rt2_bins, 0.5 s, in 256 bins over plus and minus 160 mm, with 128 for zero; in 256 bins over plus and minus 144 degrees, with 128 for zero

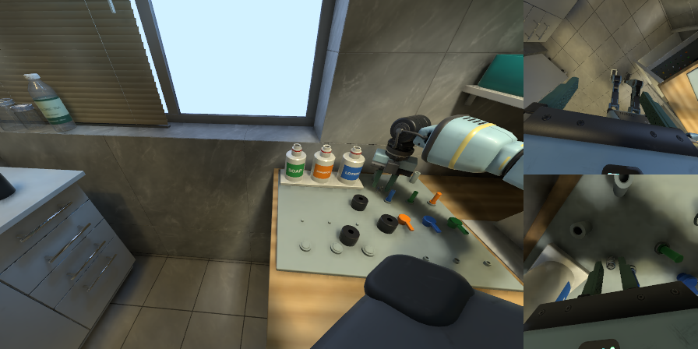R 397 -666 43, 0 0 -100, -93 -37 0, 28. L 362 236 351, 0 0 -100, 0 -100 0, 110. Base. Head -33 36. Camera 209 -47 455, 68 -44 -59, -54 -84 0

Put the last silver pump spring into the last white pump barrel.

0 128 128 127 128 128 128 198 128 128 128 128 128 128 0 128 128 128 128 128
